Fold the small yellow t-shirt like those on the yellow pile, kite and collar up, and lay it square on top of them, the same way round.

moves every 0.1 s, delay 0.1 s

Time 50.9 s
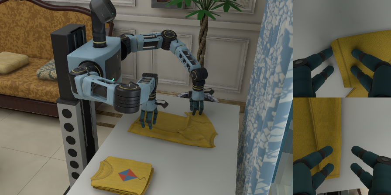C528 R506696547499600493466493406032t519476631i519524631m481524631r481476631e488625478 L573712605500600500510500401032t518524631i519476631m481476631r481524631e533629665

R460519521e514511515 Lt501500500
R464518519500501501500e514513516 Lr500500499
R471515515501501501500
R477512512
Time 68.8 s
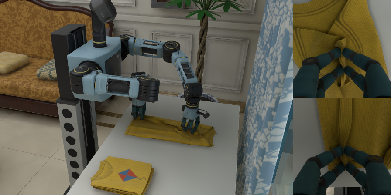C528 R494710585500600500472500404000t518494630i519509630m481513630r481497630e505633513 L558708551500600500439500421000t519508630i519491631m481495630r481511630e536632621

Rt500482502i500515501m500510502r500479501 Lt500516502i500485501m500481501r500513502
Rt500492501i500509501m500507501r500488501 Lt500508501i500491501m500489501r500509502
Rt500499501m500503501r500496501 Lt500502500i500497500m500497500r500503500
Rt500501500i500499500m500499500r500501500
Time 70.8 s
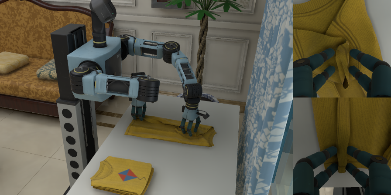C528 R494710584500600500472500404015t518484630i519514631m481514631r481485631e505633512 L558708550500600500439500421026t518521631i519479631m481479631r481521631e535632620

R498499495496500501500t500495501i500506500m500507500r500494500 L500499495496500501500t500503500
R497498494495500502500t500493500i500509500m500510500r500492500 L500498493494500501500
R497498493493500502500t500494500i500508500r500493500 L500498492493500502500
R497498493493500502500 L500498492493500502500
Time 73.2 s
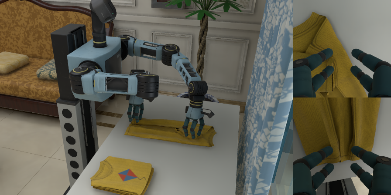C528 R490701570495598481473481406032t518476631i519524631m481524631r481476631e504626509 L559700535495598481439482423032t518524631i519476631m481476631r481525631e534633616

R498479497506500499500 L499478498506500498500
R499482498505500499500 L499481498505500499500
R499489499 L499488499503500499500
hold
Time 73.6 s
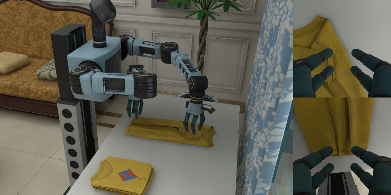C528 R490695570496599487473487405032t518476631i519524631m481524631r481476631e503624504 L559694534496599487439487422032t518524631i519476631m481476631r481525631e533630612

R499498501
L499499501
hold
hold
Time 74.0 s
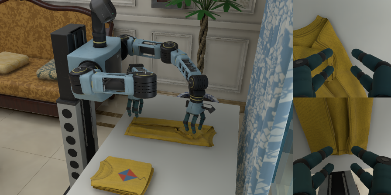C528 R490695570496599488473487405032t518476631i519524631m481524631r481476631e503623503 L559693534497599487439488422032t518524631i519476631m481476631r481525631e532629612

hold
hold
R499500501
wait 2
R500500503 L500498502500497500500
R501502505499500500500 L502498505501494501500
R502504508498500500500 L504497508501490501500
R503506510497500501500 L505497511501487501500
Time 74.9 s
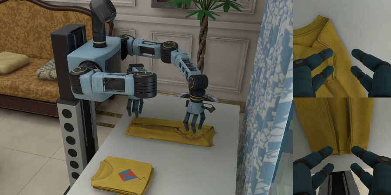C528 R490695571496599487473486405032t518476631i519524631m481524631r481476631e503624505 L560693535497599488442488419032t518524631i519476631m481476631r481525631e533629612

R503507511497500501500 L507496513501483502500
R503509511497500501500 L508496515502480502500
R503511510497500500500 L509496516502479502500
R503512509497500500500 L509496516502478502500
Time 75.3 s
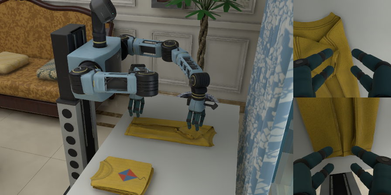C528 R491698574495598483473482405032t518476631i519524631m481524631r481476631e505626511 L562692539497599489460488409032t518524631i519476631m481476631r481525631e534628616

R503513508497500500500 L509497516502478502500
R502513507497500501500 L509497515502478502500
R501515506 L509498515503478502500
R501516505498500501500 L509498514503478501500
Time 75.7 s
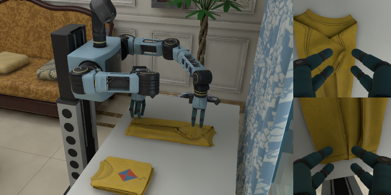C528 R492702577494598479473478406032t518476631i519524631m481524631r481476631e506628516 L566691544497599490485490402032t518524631i519476631m481476631r481525631e535627619

R501517504497500500500 L510499514502478501500
R500516503497500500500 L510500514502478501500
R500514502 L509500514502478501500
R499510501499500500500 L509501514502478501500e501496504
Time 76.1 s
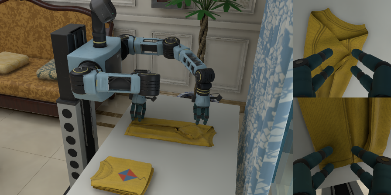C528 R493708578493597476473475407032t518476631i519524631m481524631r481476631e506630519 L569691549498600492508492401032t518524631i519476631m481476631r481525631e535626621

R499506500 L509501513502478501500
L509502513502478501500
R499501501 L509502513502478501500
R500501502t500499500 L509503513502478501500
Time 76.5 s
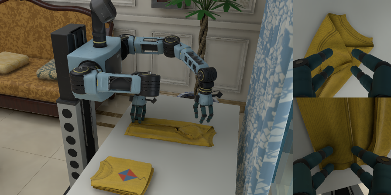C528 R493710578493597475473474407032t518476631i519524631m481524631r481476631e506632521 L573691554498600494537495407032t518524631i519476631m481476631r481525631e536625623

R500500504r500499500 L510503512502478501500
R501500505 L510503512502478501500
R501500506t501498501r500498501 L510504512502478500500
R501500506r500498501 L509505512502478500500
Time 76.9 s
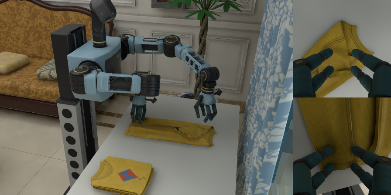C528 R493710579493597475473474407032t518477631i519524631m481524631r481477630e506632522 L577693558498600495560497420032t518524631i519476631m481476631r481525631e536625624

R501500506r500497501 L509506511502478500500
R501500506 L509506511502478500500
R501501505t500498500 L510506510501478500500
R500500504 L509506510501478500500
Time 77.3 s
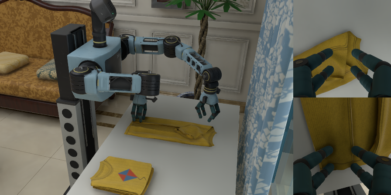C528 R494710581493597475473474407032t519476631i519524631m481524631r481476631e507632523 L580695562499600497576499436032t518524631i519476631m481476631r481525631e536626625

R500495502501500500500 L509507510501478500500
R501489501503500499500r500497501 L509508510502478500500
R501483499504500499500t500498501 L509508509502480500500
R501480498505500499500t499500500r500501500 L508507508502482499500
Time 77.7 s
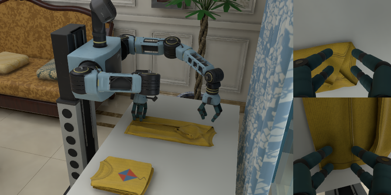C528 R495708582494597477473476407034t519475631i519524631m481524631r481474632e507631522 L584698566499600499592500461032t518524631i519476631m481476631r481525631e536628625

R501480498505500499500t500501500 L505505506501486499500
R502482498504500498500 L503504504501490499500
R501488499t500501500 L501502503500494500500
hold
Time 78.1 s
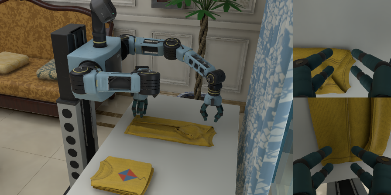C528 R495702582495598483473482406033t519475631i519524631m481524631r481475631e506628518 L586700568500600500597500476032t518524631i519476631m481476631r481525631e536629624

R499498500
hold
L499499500
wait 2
R501498497501501500500
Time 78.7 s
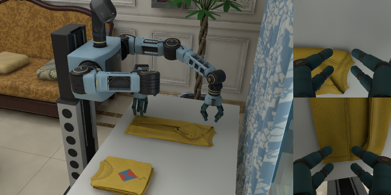C528 R495701582495598483473482405033t519475631i519524631m481524631r481475631e506628518 L586700568500600500597500477032t518524631i519476631m481476631r481525631e536629624

R504496493501503500500
R508494489501505500500
R511492485500507499500
R514490481500509499500
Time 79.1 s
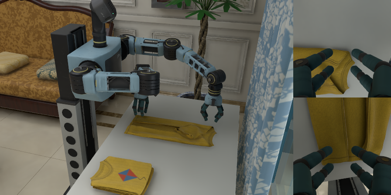C528 R497700580495599484469483406033t519475631i519524631m481524631r481475631e506627514 L586700568500600500597500477032t518524631i519476631m481476631r481525631e536629624

R516489478500512499500
R520488474500514499500
R523487471500515499500
R525487470501516499500
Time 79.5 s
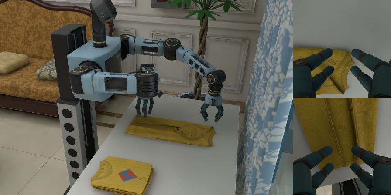C528 R504696572494599485456484412033t519475631i519524631m481524631r481475631e503624504 L586700568500600500597500477032t518524631i519476631m481476631r481525631e536629624

R527488469501517498500
R528489470500518498500
R528490470500518498500
R528491472500517498500
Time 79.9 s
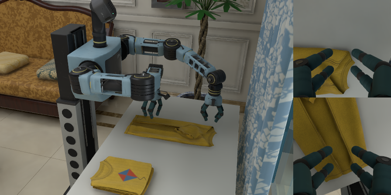C528 R513692562492599488439486422033t519475631i519524631m481524631r481475631e499622495 L586700568500600500597500477032t518524631i519476631m481476631r481525631e536629624

R529493472500517498500
R529495474500517498500
R529496474500518498500
R530497476501518498500
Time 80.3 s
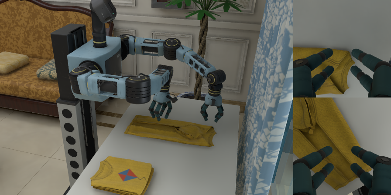C528 R522690554492599490426487434033t519475631i519524631m481524631r481475631e497622490 L586700568500600500597500477032t518524631i519476631m481476631r481525631e536629624

R530498476501518498500
R530500478501517498500
R530501479500517498500
R531503480500517498500
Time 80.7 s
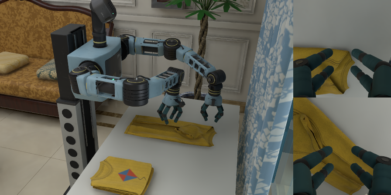C528 R534689545491599493412489454033t519475631i519524631m481524631r481475631e495623487 L586700568500600500597500477032t518524631i519476631m481476631r481525631e536629624

R531504480500518498500
R531506481501518498500
R531507482501518498500
R532508484500517498500
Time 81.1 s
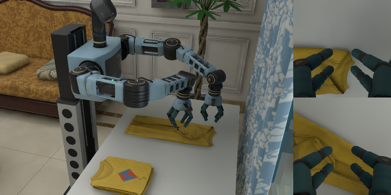C528 R544691539492600495405490471033t519475631i519524631m481524631r481475631e495624487 L586700568500600500597500477032t518524631i519476631m481476631r481525631e536629624

R532509485500517498500
R533511486500517497500 L499501501
R532513487500518497500 L499502501
R532514488500517497500 L499503500501501501500
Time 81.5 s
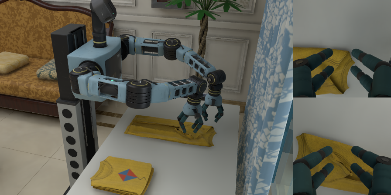C528 R555694533492600498401492491033t519475631i519524631m481524631r481475631e497627491 L586700568500600500597500477032t518524631i519476631m481476631r481525631e536629624

R531514489500517498500 L499504500
R528514491501515498500 L499505500501502502500
R525513493501513498500 L499505500
R522512495500511498500 L499505500500502502500
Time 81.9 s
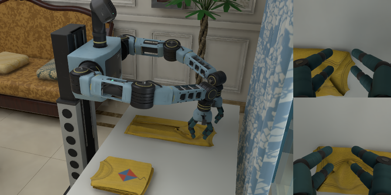C528 R568700529493600500401493513033t519475631i519524631m481524631r481475631e502632500 L586702568498600501597502476032t518524631i519476631m481476631r481525631e536631622

R519510496500510498500 L499505500
R514508498500508498500 L499505501500501501500
R510506499500506498500 L498504500
R505504500
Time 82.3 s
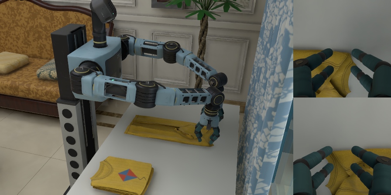C528 R574703527494600502403494523033t519475631i519524631m481524631r481475631e504635506 L587703567496600501597504474032t518524631i519476631m481476631r481525631e535632621

R502502500
hold
hold
hold
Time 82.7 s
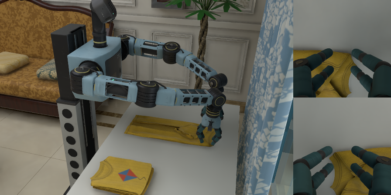C528 R576704527495600501404495526033t519475631i519524631m481524631r481475631e504636508 L586704567496600501597504474032t518524631i519476631m481476631r481525631e535633620

hold
hold
R498498500
R497498500 L498498501
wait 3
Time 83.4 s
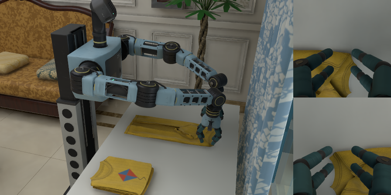C528 R575704527496600501403495526033t519475631i519524631m481524631r481475631e504636508 L586704567496600501597504474032t518524631i519476631m481476631r481525631e535632620

R498501500 L499502501
R498504501 L499504501
R499508501 L498507501
R499510501 L498510500
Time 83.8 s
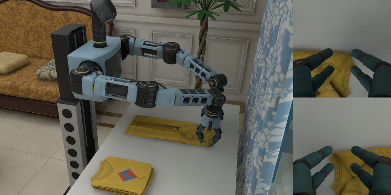C528 R575705527496600501404495526033t519475631i519524631m481524631r481475631e504636508 L587705567496600501597504474032t518524631i519476631m481476631r481525631e535633620

R499511501 L498511500
R498511501 L498512500
R498512502 L499511501
R499511501 L498511501
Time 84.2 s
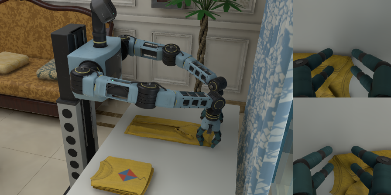C528 R576709528495600502404495526033t519475631i519524631m481524631r481475631e504638510 L586709567496600501597504474032t518524631i519476631m481476631r481525631e535635619

R499510501 L498510501
R499508501 L498508500
hold
hold
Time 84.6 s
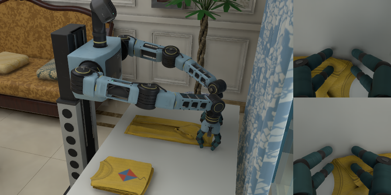C528 R576712528496600502403495526033t519475631i519524631m481524631r481476631e505640513 L586712567496600501597504474032t518524631i519476631m481476631r481525631e534638618

L499501501
Rm500500501 Lm500499501
hold
Rr500499500 Lm500499501
R497501500t500506500i500495500m500495500r500505500 L498501501t500495500i500505500m500504500r500495500
R496501501 L497501501m500505500
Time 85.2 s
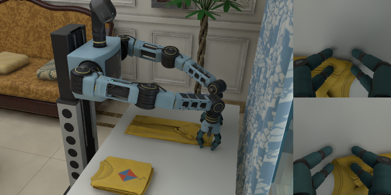C528 R576712528496600502403496526033t519476631i519524631m481524631r481476631e505640513 L586712567496600501597504474032t518524631i519476631m481476631r481525631e534638617

R495501501m500495500 L496501501t500495500i500505500r500495500
R495501501t500506500i500495500m500495500r500505500 L496501502t500495500i500505500m500505500r500495500
R495501501t500505500i500495500m500495500r500505500 L496501502t500495500i500505500m500504500r500495500
R495501500t500506500m500495500 L496501502t500495500i500505500m500504500r500495500
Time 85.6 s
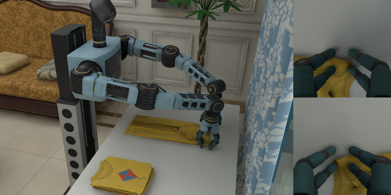C528 R575712528496600502403496526018t519484631i519518631m481519631r481482631e504640510 L585712567496600501597504474018t518517631i519482631m481481631r481518631e535637619

R495501500t500506500i500495500m500495500r500505500 L496501501t500495500i500505500m500504500r500495500
R495501501t500506500i500495500m500495500r500505500 L496501502t500495500i500505500m500504501r500495500
Rt500506500r500505500 L496501502t500495500i500505500r500494500
R495501501t500506500i500495500m500501500r500505500 L496501502t500495500i500505500m500503501r500494500
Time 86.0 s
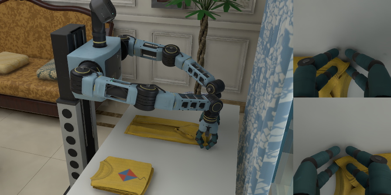C528 R574712529496600502403496526007t519490631i519513631m481515631r481486631e504640509 L584712568496600501597504474008t518512631i519487631m481485631r481514631e535637620

Rt500506500i500495500r500505500 Lt500495500i500505500m500504501r500494500
Rt500506500i500495500r500506500 Lt500495500i500505500m500504500r500494499
Rt500506500i500495500r500506500 Lt500494500i500505500m500504500r500493499
Ri500495500r500506500 L499502501501500500500t500494500i500505500m500505500r500493499
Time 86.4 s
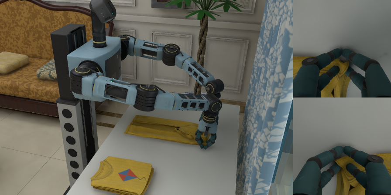C528 R573712529496600502404496526000t519496632i519510632m481516631r481491632e504639507 L584712568496600500597504474000t518506632i519492632m481488631r481509632e535636622

Ri500493499r500506499 Lt500494499i500506499m500505500
Ri500492499r500507500 Li500508499m500501500r500493499
Ri500491498m500501500r500507499 L499502501i500505498m500503499r500496498
Rt500506497i500492496m500496499r500505497 Lt500488494i500517491m500514493r500485492
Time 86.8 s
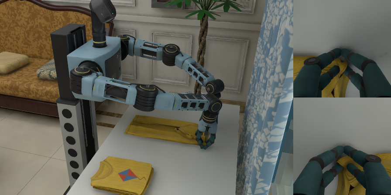C528 R573712529496600502404496526000t519497633i519509633m481517631r481495632e504639507 L584712568496600501597504474000t518504633i519492633m481488632r481507632e535636621

Rt500515491i500477487m500481492r500518489 Lt500478487i500531480m500529483r500471481
Rt500525483i500464474m500466482r500530477 Lt500470478i500542465m500541470r500460467
Rt500531476i500456462m500459471r500538466 Lt500469477i500543462m500542467r500459464
Ri500456462 Lm500542467r500459464
hold
Rt500529478
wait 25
R498497500 L499498501
R498493500 L498494501
